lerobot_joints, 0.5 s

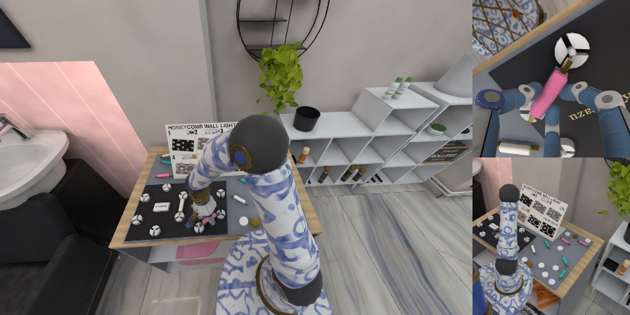R joints -30 25 16 126 -12 33 25, 307 247 62, -5 -3 -100, 87 50 -6, 20, tips 0 -20 146, 15 10 145, -14 10 144. Torso joints 504. Base. Head -4 47. Camera 20 146 748, 68 -5 -73, -7 -100 0
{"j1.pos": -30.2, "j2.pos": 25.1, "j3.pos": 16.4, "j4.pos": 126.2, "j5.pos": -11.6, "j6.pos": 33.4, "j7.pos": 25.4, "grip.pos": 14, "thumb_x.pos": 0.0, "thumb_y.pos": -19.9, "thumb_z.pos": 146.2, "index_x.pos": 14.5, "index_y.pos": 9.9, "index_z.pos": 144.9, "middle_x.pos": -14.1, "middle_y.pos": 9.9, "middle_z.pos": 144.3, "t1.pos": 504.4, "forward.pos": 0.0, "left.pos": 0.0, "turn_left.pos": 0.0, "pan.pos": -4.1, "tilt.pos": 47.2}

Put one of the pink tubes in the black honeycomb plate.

{"j1.pos": -30.2, "j2.pos": 26.0, "j3.pos": 16.2, "j4.pos": 126.3, "j5.pos": -11.9, "j6.pos": 32.4, "j7.pos": 25.3, "grip.pos": 4, "thumb_x.pos": 0.0, "thumb_y.pos": -14.1, "thumb_z.pos": 144.1, "index_x.pos": 11.4, "index_y.pos": 6.2, "index_z.pos": 143.1, "middle_x.pos": -12.3, "middle_y.pos": 5.9, "middle_z.pos": 142.9, "t1.pos": 504.4, "forward.pos": -0.1, "left.pos": 0.0, "turn_left.pos": 0.0, "pan.pos": -4.2, "tilt.pos": 47.1}
